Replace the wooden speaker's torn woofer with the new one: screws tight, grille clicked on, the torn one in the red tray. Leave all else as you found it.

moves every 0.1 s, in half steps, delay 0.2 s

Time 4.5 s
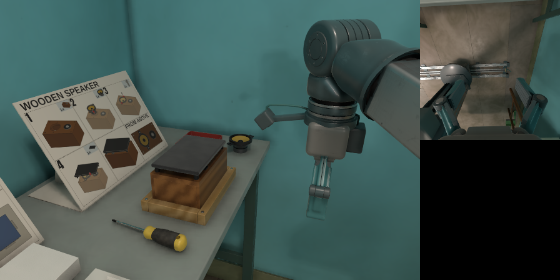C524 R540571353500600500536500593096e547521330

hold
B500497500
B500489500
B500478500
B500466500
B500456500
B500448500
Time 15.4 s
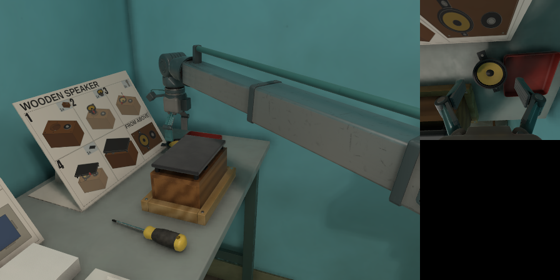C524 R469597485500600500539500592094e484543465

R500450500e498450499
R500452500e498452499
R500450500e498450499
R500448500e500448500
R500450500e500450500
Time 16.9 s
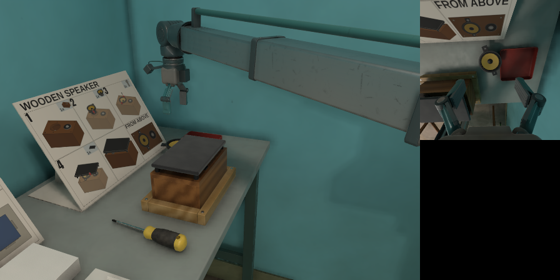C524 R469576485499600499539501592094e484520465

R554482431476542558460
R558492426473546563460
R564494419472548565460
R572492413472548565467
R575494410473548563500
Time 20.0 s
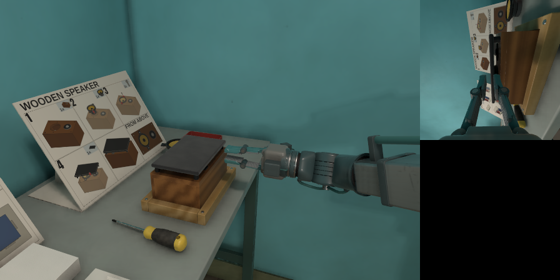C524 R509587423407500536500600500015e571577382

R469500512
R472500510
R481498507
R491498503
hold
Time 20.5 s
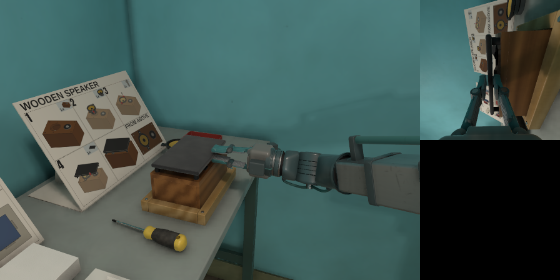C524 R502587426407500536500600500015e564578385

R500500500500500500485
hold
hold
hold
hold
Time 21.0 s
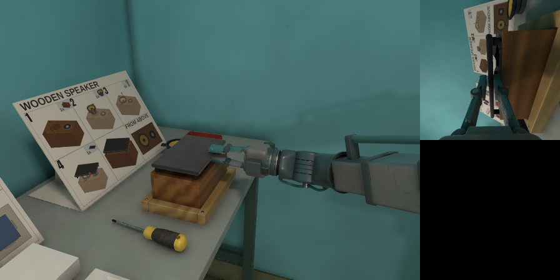C524 R500587427407501536501600500012e563578386

hold
hold
R500500500
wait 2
R505498497
R509494497
R509488497
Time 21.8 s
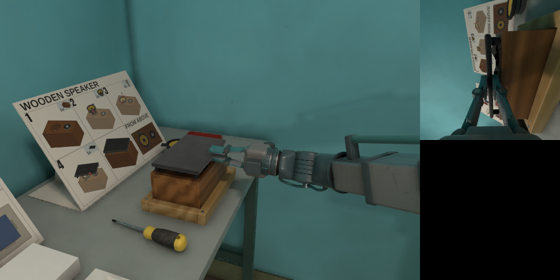C524 R500587427407501536500600500009e563578386

R507480498
R507474498
R505472497
R500468500
R498466499
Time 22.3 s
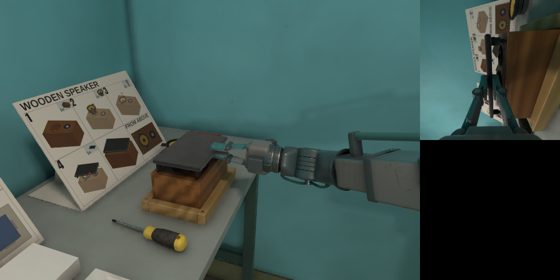C524 R501584427407501536500600500009e564576385

R500474500
R500488500
hold
R500498500
hold
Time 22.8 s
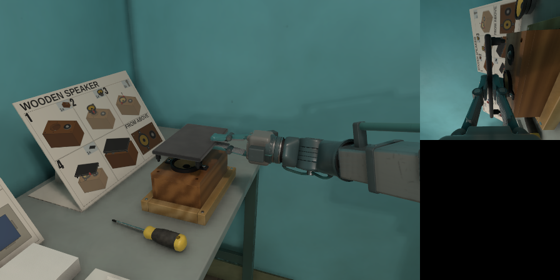C524 R501579427407501536501600500009e565571385

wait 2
R514484529499500496500
R530472559497500491500
R545470587494500486500
R551480599493500483500
R554488604493500481500
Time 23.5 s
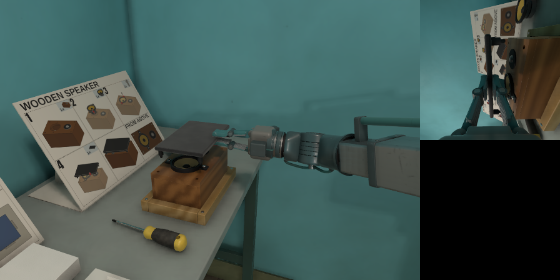C524 R503576431407503536503600499009e566568389

R555490607493500483500
R555492607495502484500
R554494604495502484500
R554496604495502484500
R554502604493500481500
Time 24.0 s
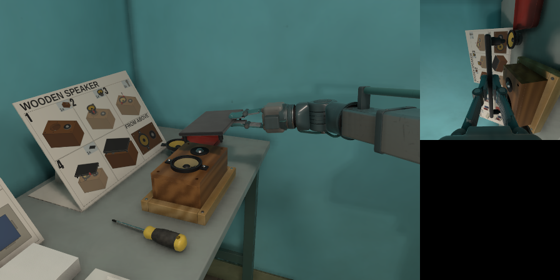C524 R515573454408518535516598493009e575559410

R554516604491500481500
R550534597492500479500
R536566567493502481500
R522592538493502481500
R509606513
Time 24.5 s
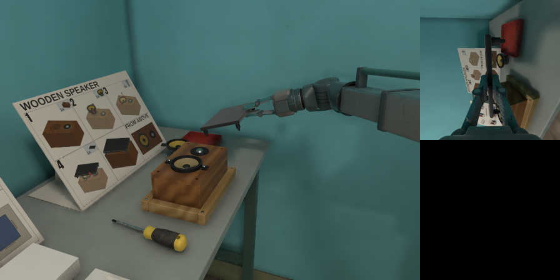C524 R527575477412533534531594488009e583553433

R503602505497500491500
R500578500
R500550500
R500526500
R502516499500500500518
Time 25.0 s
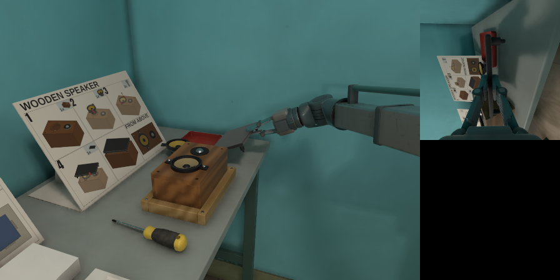C524 R530596482415542533539591485009e583567439

R507520496
R516532495
R519546493
R517552493
R512548495
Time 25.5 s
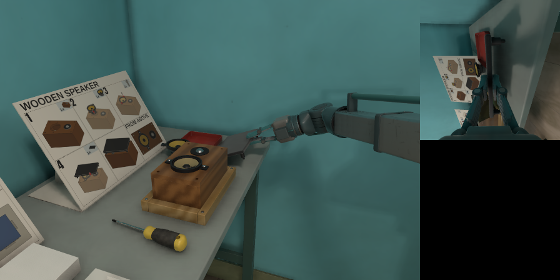C524 R531601481415541533538591485009e584572439

R507530498
R505514497
R502506499
hold
hold
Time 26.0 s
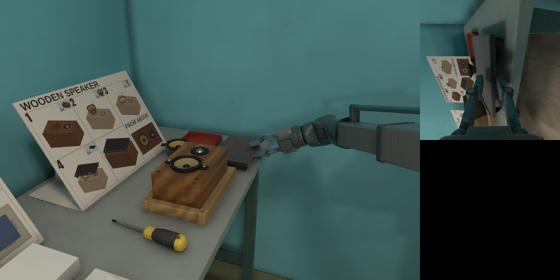C524 R534609480415542533539591485027e586579438

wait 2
R509496497
R521490494
R535482488
R541476477498500501500
R518474447489504507500
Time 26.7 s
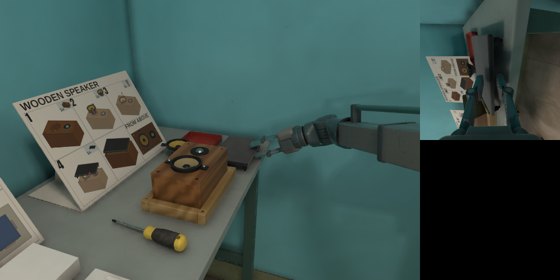C524 R535609480416542533540591485027e587578437

R488474415479508514500
R466472393471512518500
R460472385469514520500
R460472385468514522500
R460472385468514522500
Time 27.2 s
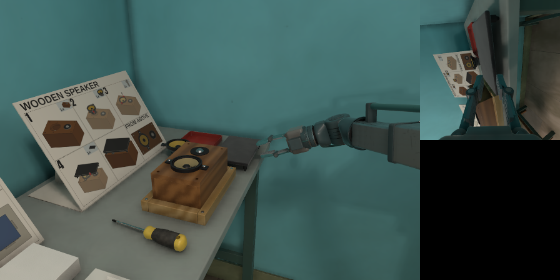C524 R538604469414540532534591476027e590574425

R460470385468514522500
R460470385468512522500
R459472387468512522500
R457472389468512522500
R452470391466514521500
